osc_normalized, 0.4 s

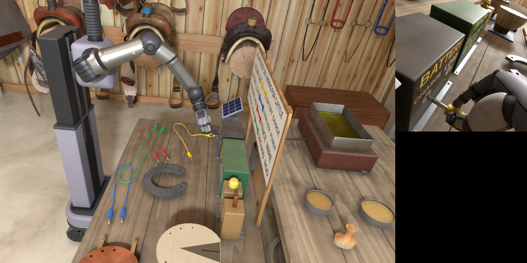R 606 -178 65, 46 -1 -89, -3 -100 -1, 0, tips 11 32 103, 13 54 106, 5 37 54, -8 36 48. Base. Camera 555 -1248 759, -1 84 -54, 100 6 7

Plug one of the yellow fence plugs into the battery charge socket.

[0.007, 0.001, -0.001, 0.000, 0.000, 0.000, 0.99, 0.000, -0.027, 0.020, 0.000, 0.015, 0.014, 0.000, -0.007, 0.055, 0.000, -0.014, 0.051, 0.000, 0.000, 0.000]
